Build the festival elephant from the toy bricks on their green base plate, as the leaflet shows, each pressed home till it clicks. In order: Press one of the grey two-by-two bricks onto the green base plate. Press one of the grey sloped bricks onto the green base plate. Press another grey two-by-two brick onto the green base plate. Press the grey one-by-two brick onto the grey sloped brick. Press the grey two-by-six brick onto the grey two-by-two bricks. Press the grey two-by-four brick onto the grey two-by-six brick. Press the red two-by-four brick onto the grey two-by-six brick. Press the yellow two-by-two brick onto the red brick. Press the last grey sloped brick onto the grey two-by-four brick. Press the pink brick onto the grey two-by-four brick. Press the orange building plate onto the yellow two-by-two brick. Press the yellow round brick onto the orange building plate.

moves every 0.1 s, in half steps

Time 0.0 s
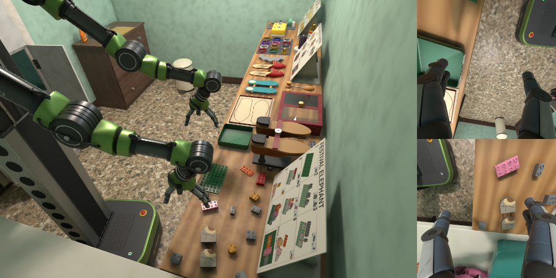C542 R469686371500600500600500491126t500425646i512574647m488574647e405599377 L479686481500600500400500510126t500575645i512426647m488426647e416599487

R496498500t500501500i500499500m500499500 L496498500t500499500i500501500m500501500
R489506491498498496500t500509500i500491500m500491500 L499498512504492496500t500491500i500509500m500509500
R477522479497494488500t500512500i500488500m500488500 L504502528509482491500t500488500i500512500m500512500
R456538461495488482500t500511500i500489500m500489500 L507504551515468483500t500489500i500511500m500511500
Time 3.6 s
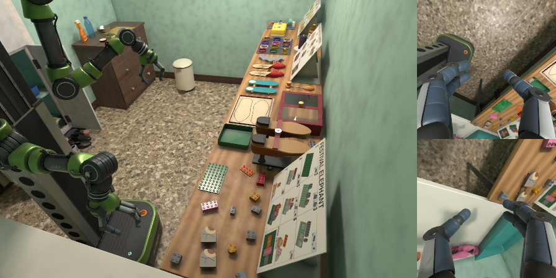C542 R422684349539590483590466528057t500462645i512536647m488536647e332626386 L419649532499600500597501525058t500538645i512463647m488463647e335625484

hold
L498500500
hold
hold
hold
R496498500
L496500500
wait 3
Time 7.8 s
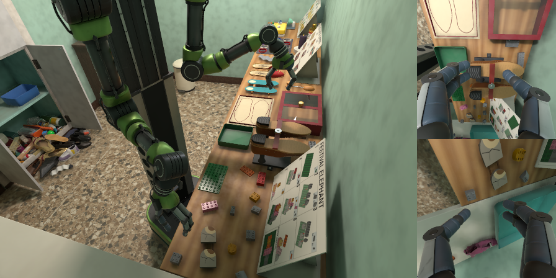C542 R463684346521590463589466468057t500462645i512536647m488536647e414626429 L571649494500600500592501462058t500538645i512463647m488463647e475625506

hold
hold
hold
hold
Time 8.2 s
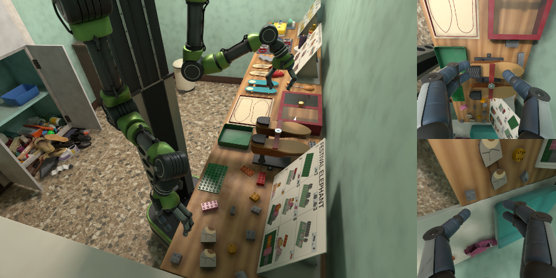C542 R463684346521590463589466468057t500462645i512536647m488536647e414626429 L571649494499600500592501462058t500538645i512463647m488463647e475625506

hold
hold
hold
hold
R496510496506500502500
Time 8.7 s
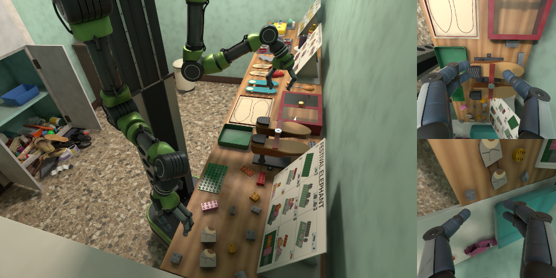C542 R463684346521590463589466468057t500462645i512536647m488536647e414626429 L571649494499600500592501462058t500538645i512463647m488463647e475625506

R493524490512500507500
R489540481521500511500
R485550477527500516500
R484562471533498518500
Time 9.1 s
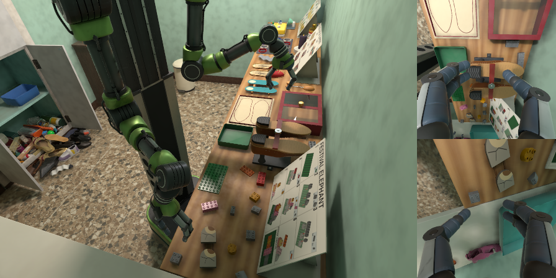C542 R462690343517594472590474466057t500462645i512536647m488536647e418627423 L571649494500600500592501462058t500538645i512463647m488463647e475625506

R482568469537498520500
R482568469537496520500
R482564473533496520500
R485556479525496516500
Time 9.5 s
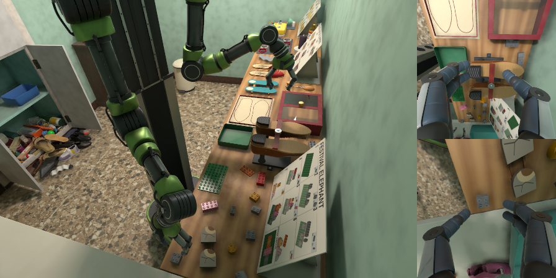C542 R459700339507599489593489464057t500462645i512536647m488536647e428625409 L571649494499600500592501462058t500538645i512463647m488463647e475625506

R489550485517498513500
R492538494
R496526498
R498516500502500500500
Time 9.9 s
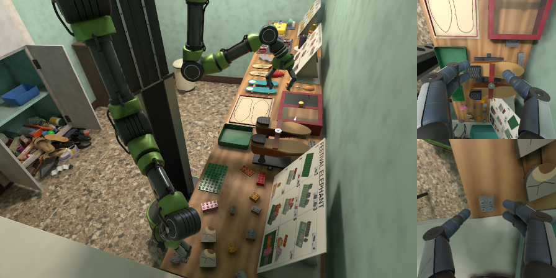C542 R457709337500600499593500464057t500462645i512536647m488536647e432623400 L571649494499600500592501462058t500538645i512463647m488463647e475625506

hold
R500504502
R500502502
hold
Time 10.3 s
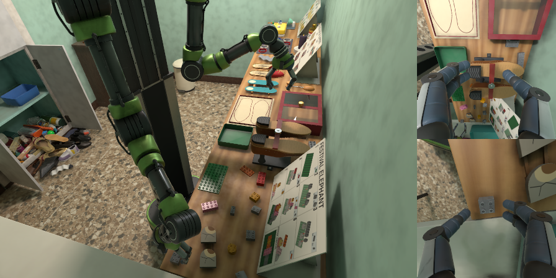C542 R457710337500600500593500464057t500462645i512536647m488536647e432622400 L571649494499600500592501462058t500538645i512463647m488463647e475625506

hold
hold
R498514500t500505500i500495500m500495500
R498528500
R498534500t500505500i500495500m500495500
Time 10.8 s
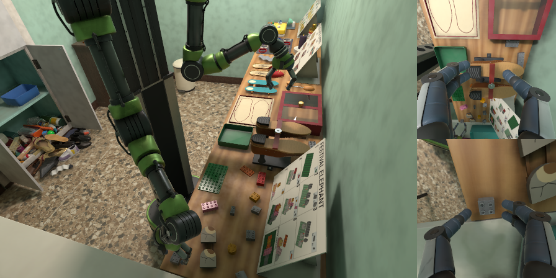C542 R457712337500600500593500464051t500465646i512534647m488534647e433622399 L571649494500600500592501462058t500538645i512463647m488463647e475625506

R500530498500498500500t500505500i500495500m500495500
R498520500t500505500i500495500m500495500
Rt500505500i500495500m500495500
Rt500505500i500495500m500495500
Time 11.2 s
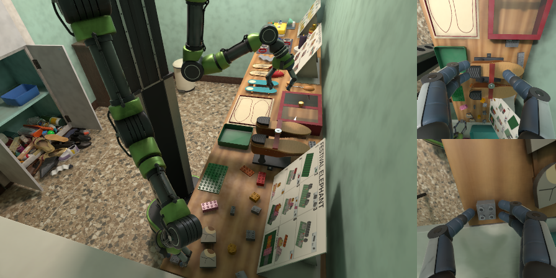C542 R457716336500600500594500465040t500471646i512528647m488528647e434621396 L571649494499600500592501462058t500538645i512463647m488463647e475625506

Rt500505500i500495500m500495500
Rt500505500i500495500m500495500
Rt500505500i500495500m500495500
Rt500505500i500495500m500495500
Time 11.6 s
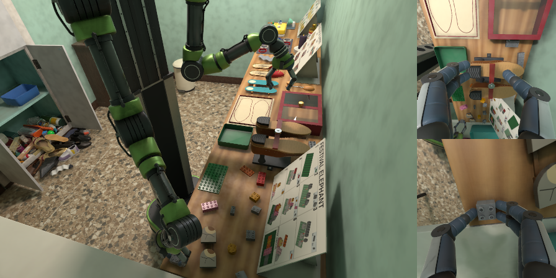C542 R457716336500600500594500465029t500476646i512523647m488523647e434621396 L571649494499600500592501462058t500538645i512463647m488463647e475625506

R500498502t500501500i500499500m500499500
R502486506t500512496i500491497m500491497
R505476514500496500500t500523489i500483493m500483493
R514470535500488500500t500531484i500476490m500476490
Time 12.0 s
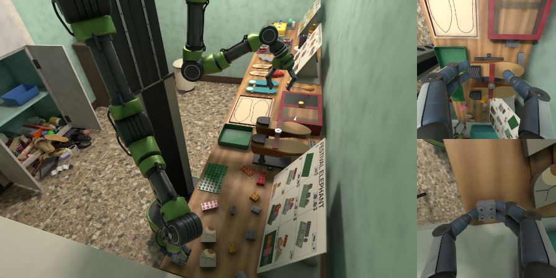C542 R458714337500600500594500466026t500479645i512522646m488522646e434622398 L571649494499600500592501462058t500538645i512463647m488463647e475625506

R522472560500476500500
R531474586500462498500t500528486i500475490m500475490
R537478607500448498500
R542478623500436498500
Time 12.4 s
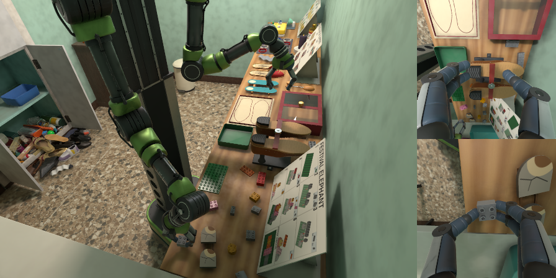C542 R463710351501600500599499488025t500480644i512522646m488522646e429625410 L571649494499600500592501462058t500538645i512463647m488463647e475625506

R546476631500426498500
R547474637500420498500
R549476637502416498500
R553478638502416498500
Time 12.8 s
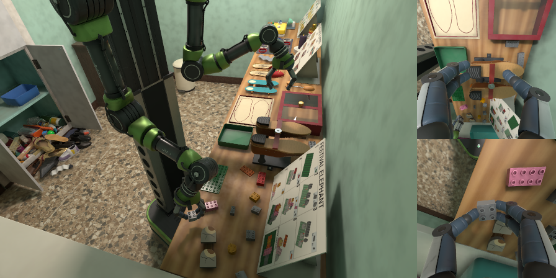C542 R472706373501600500595499532025t500480644i512522646m488522646e419627423 L571649494499600500592501462058t500538645i512463647m488463647e475625506

R555482638502414498500
R560488636502416496500
R560494636504416496500
R558502634504420496500
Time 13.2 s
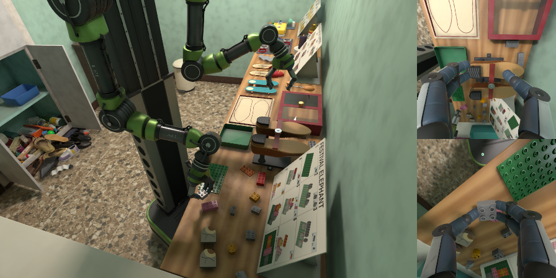C542 R481704396501600501569498572025t500480644i512522646m488522646e412626425 L571649494499600500592501462058t500538645i512463647m488463647e475625506

R554510632504426496500
R543518619504436496500
R533524606504448498500
R523528584504462498500
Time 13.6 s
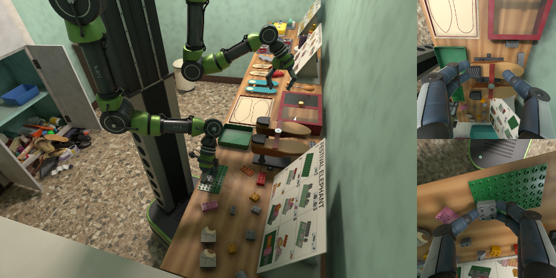C542 R488707415501600503539497592025t500480644i512522646m488522646e412626423 L571649494499600500592501462058t500538645i512463647m488463647e475625506

R516530563504476498500
R508528537
R503522518
R502514506t500527488
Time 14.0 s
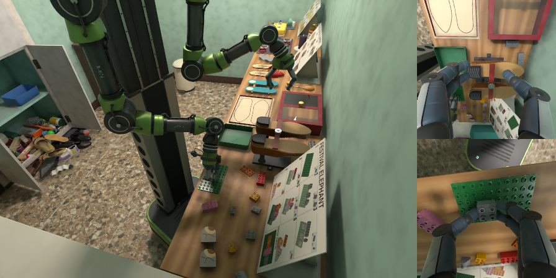C542 R490712421501600504532496595025t500480644i512522646m488522646e414626422 L571649494499600500592501462058t500538645i512463647m488463647e475625506

R500508502
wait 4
R498500500
hold
hold
R498504504500498500500
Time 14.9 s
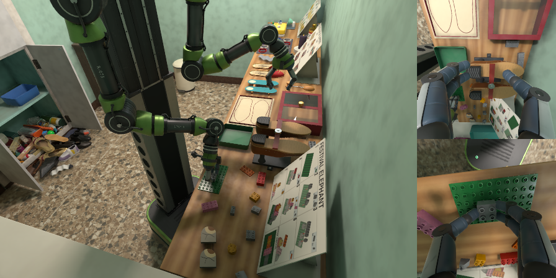C542 R490712421501600505532495594025t500480644i512522646m488522646e415626423 L571649494499600500592501462058t500538645i512463647m488463647e475625506

R496508506500496502500
R496508504
R496508502
R498508502
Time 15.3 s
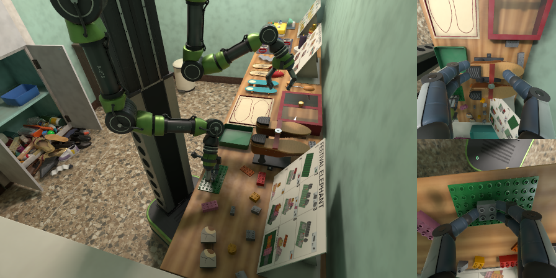C542 R490714421500600505531495595025t500480644i512522646m488522646e415626423 L571649494499600500592501462058t500538645i512463647m488463647e475625506

R498508502
R498514502
R498520500
R498526500
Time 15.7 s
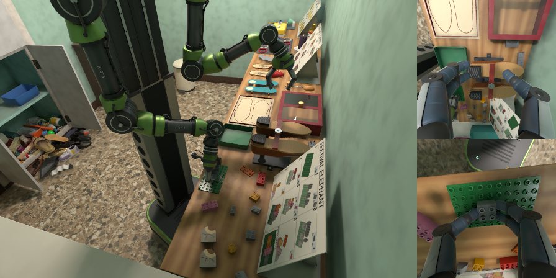C542 R490715421500600505531496595025t500480644i512522646m488522646e416626423 L571649494500600500592501462058t500538645i512463647m488463647e475625506

R498528500
Rt500528486
hold
R498516500
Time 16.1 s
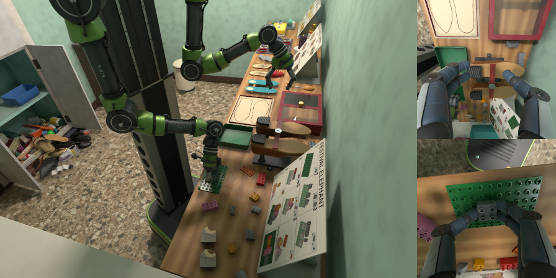C542 R490715422501600504531496595025t500480643i512522646m488522646e417626423 L571649494500600500592500462058t500538645i512463647m488463647e475625506

R498506500
R498502500
hold
R498502500
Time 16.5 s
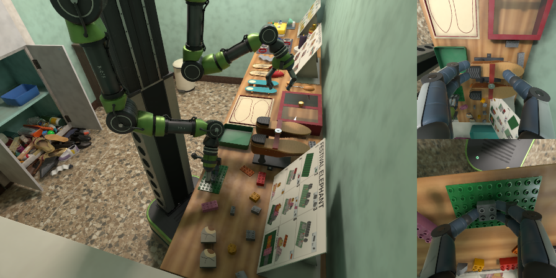C542 R490715422500600504531496595025t500480643i512522646m488522646e416627423 L571649494499600500592501462058t500538645i512463647m488463647e475625506

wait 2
R498502500t500522491i500482494m500482494
R498500500t500508498i500494499m500494499
R498498500t500499500i500501500m500501500
R498496500t500498500i500502500m500502500
R498480500t500497500i500503500m500503500
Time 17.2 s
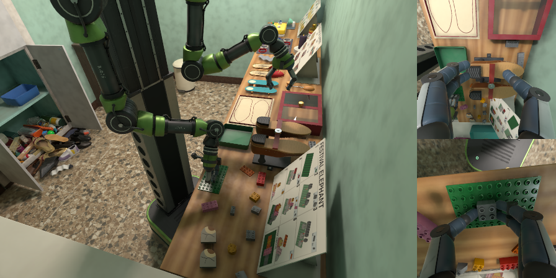C542 R490715421500600505531495595030t500477644i512524647m488524646e416627423 L571649494499600500592501462058t500538645i512463647m488463647e475625506

R498462496
R505448480t500498500
R513446457500496498500i500502500m500502500
R521460421498492498500t500497501i500502500m500502500
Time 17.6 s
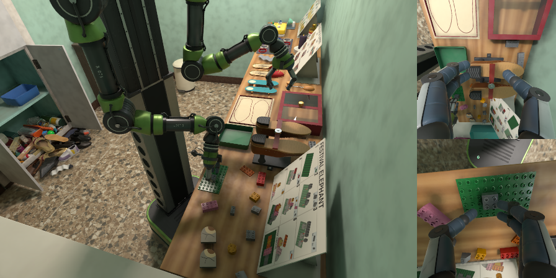C542 R491707417501600505530495595034t500475644i512526647m488526647e414626423 L571649494499600500592501462058t500538645i512463647m488463647e475625506

R527476389498486498500t500497501i500502500m500502500
R530488370496480500500t500497501
R531492358496476500500t500498501i500501500m500501500
R529492356496472500500t500498501
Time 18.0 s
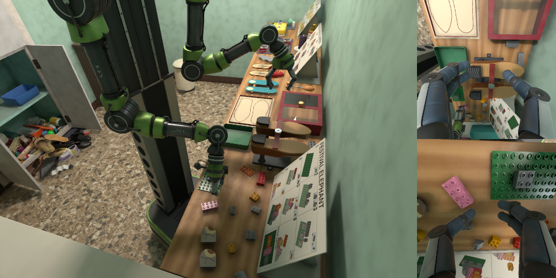C542 R496705397501600505519495598039t500472645i512528647m488528647e416626423 L571649494499600500592501462058t500538645i512463647m488463647e475625506

R529494354496470500500
R527494353496466500500
R527496353496464500500
R527496353496460498500
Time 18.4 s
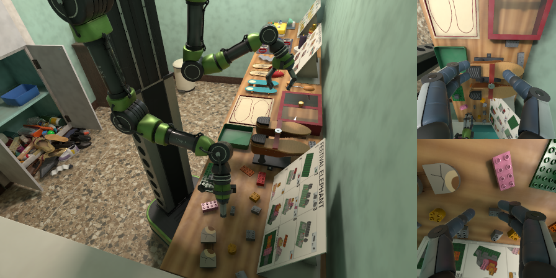C542 R501704373499600504500496600040t500471646i512528647m488528647e423626421 L571649494499600500592501462058t500538645i512463647m488463647e475625506

R527498353496458496500
R527500353496456496500
R529502354496458496500
R529504356496460498500
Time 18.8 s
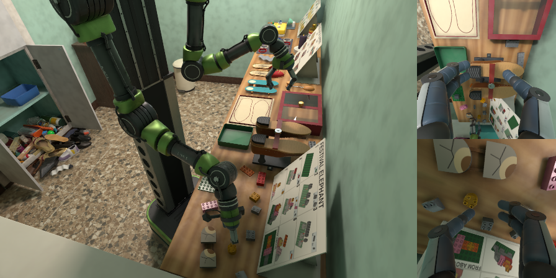C542 R506705349500600504476497597040t500471646i512528647m488528647e432625414 L571649494499600500592501462058t500538645i512463647m488463647e475625506

R531508358496466498500
R529510366494474500500
R526514379494480500500
R516518403
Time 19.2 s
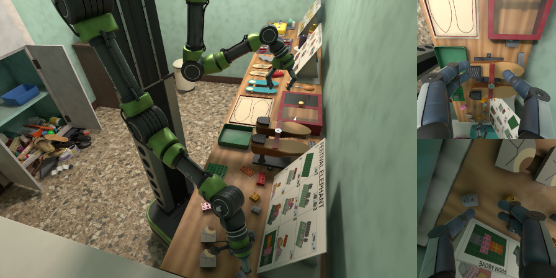C542 R511707327500600502462498593040t500471646i512528647m488528647e444620400 L571649494499600500592501462058t500538645i512463647m488463647e475625506

R509520426496492500500
R503518456
R501516480
R498512494
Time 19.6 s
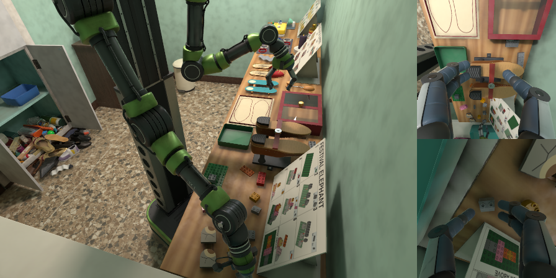C542 R512710320499600501460499592040t500471646i512528647m488528647e450615391 L571649494499600500592501462058t500538645i512463647m488463647e475625506

hold
R498504502
hold
hold
